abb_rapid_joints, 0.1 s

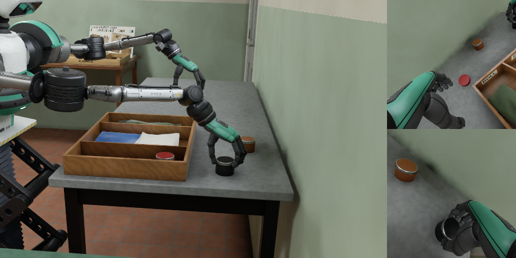R joints 91 4 -90 38 63 -53 39, 736 -37 878, 1 0 -100, 100 6 1, 48, tips 15 17 124, 22 79 126, 4 81 125, -12 74 122, -28 75 109. L joints 76 73 -56 97 74 -67 18, 571 373 991, 1 -1 -100, -100 9 -1, 76, tips 15 -1 124, 21 -92 126, 4 -92 125, -13 -92 121, -27 -93 108. Torso joints 227. Base. Camera 749 -1103 1325, -10 94 -32, 99 11 3
T_ROB_R: MoveAbsJ [91.4,4.3,-90.2,37.8,63.5,-52.7,39.0], vmax, fine, tool0;
T_ROB_R: g_MoveTo 48.2;
T_ROB_R: Set_thumb [15.2,17.0,124.3];
T_ROB_R: Set_index [22.0,79.4,125.5];
T_ROB_R: Set_middle [4.1,81.0,125.3];
T_ROB_R: Set_ring [-12.3,74.1,122.0];
T_ROB_R: Set_little [-27.9,75.3,109.3];
T_ROB_L: MoveAbsJ [75.5,72.8,-56.2,97.4,74.2,-66.7,18.2], vmax, fine, tool0;
T_ROB_L: g_MoveTo 76.0;
T_ROB_L: Set_thumb [15.1,-1.0,124.4];
T_ROB_L: Set_index [21.3,-91.8,125.7];
T_ROB_L: Set_middle [4.0,-92.3,125.4];
T_ROB_L: Set_ring [-12.6,-92.4,121.2];
T_ROB_L: Set_little [-27.3,-93.1,107.8];
Set_torso [226.7];
Set_base [0.0,0.0,0.0];

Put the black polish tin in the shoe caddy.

T_ROB_R: MoveAbsJ [91.4,4.3,-90.2,37.7,63.5,-52.7,38.9], vmax, fine, tool0;
T_ROB_R: g_MoveTo 34.2;
T_ROB_R: Set_thumb [16.1,31.1,122.3];
T_ROB_R: Set_index [20.7,68.5,124.3];
T_ROB_R: Set_middle [3.9,74.0,124.2];
T_ROB_R: Set_ring [-12.3,73.4,122.0];
T_ROB_R: Set_little [-27.8,74.7,109.4];
T_ROB_L: Set_thumb [15.1,-1.1,124.4];
T_ROB_L: Set_index [21.3,-92.0,125.7];
T_ROB_L: Set_middle [4.0,-92.6,125.4];
T_ROB_L: Set_ring [-12.5,-92.6,121.2];
T_ROB_L: Set_little [-27.3,-93.6,107.7];
Set_base [0.1,0.2,0.0];
